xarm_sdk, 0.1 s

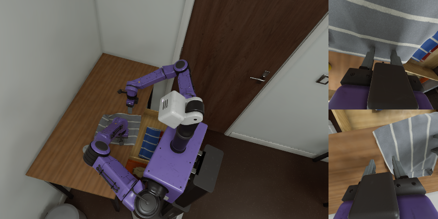R 455 -313 195, -3 12 -99, -25 96 13, 49. L 408 -100 132, 0 0 -100, -91 -41 0, 46. Base. Camera 60 375 1365, 13 -56 -82, -90 -41 14
right.set_servo_cartesian([455.5, -313.3, 194.7, 172.6, -0.1, -165.3])
right.set_gripper_position(446)
left.set_servo_cartesian([408.0, -100.3, 132.5, -180.0, 0.1, -65.8])
left.set_gripper_position(419)
base.move(0.0, 0.0, 0.0)

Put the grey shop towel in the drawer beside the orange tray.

right.set_servo_cartesian([463.1, -304.4, 193.5, 176.2, -0.1, -158.8])
left.set_servo_cartesian([407.8, -100.1, 131.3, -180.0, 0.2, -65.9])
base.move(-0.1, 0.0, 0.0)
